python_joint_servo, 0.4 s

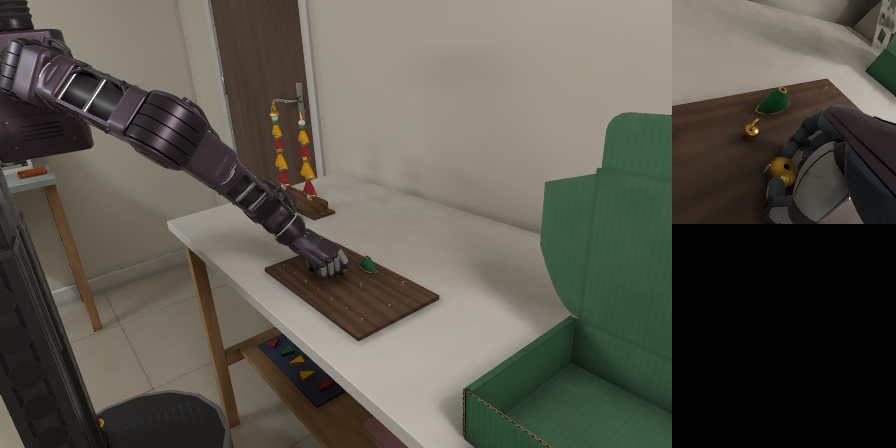R joints 61 62 -108 96 17 -54 136, 472 -352 9, 21 15 -97, 59 -81 0, 11, tips 14 22 91, 15 55 92, 5 37 57, -8 34 51, -17 33 47. Torso joints 712. Base. Camera 110 -1112 458, 42 83 -38, 87 -48 -9
arm.servo_j([1.073, 1.088, -1.886, 1.683, 0.294, -0.948, 2.376])
arm.gripper.move(0.011)
arm.move_thumb(0.014, 0.022, 0.091)
arm.move_index(0.015, 0.055, 0.092)
arm.move_middle(0.005, 0.037, 0.057)
arm.move_ring(-0.008, 0.034, 0.051)
arm.move_little(-0.017, 0.033, 0.047)
torso.move(0.712)
base.move(0.000, 0.000, 0.000)

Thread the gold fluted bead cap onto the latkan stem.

arm.servo_j([1.091, 1.107, -1.881, 1.716, 0.309, -0.967, 2.357])
arm.gripper.move(0.000)
arm.move_thumb(0.015, 0.028, 0.089)
arm.move_index(0.017, 0.047, 0.089)
arm.move_middle(0.005, 0.037, 0.054)
arm.move_ring(-0.008, 0.034, 0.048)
arm.move_little(-0.018, 0.034, 0.043)
